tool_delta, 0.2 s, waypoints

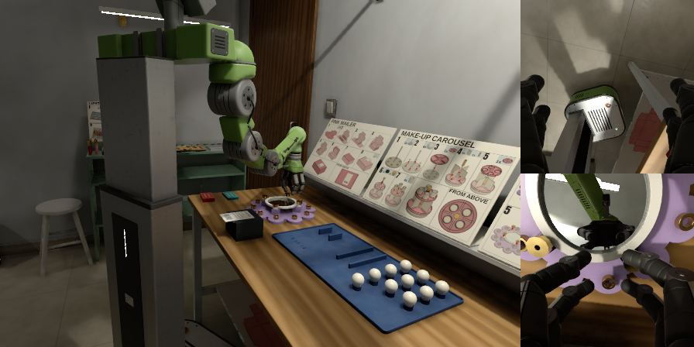R 167 450 1451, 0 100 1, -57 -1 82, 31, tips 19 -24 147, 18 23 147, -18 23 147, -18 -23 147. L -578 389 1602, 0 100 0, 82 0 57, 126, tips 18 74 147, 18 -74 147, -18 -74 147, -18 74 147. Base. Camera 539, 1 25 97, 100 -4 0

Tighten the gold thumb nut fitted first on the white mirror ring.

R506492500501500449499t500500500i500501500m500500500r500500500 L500500500500500501500 B500500500
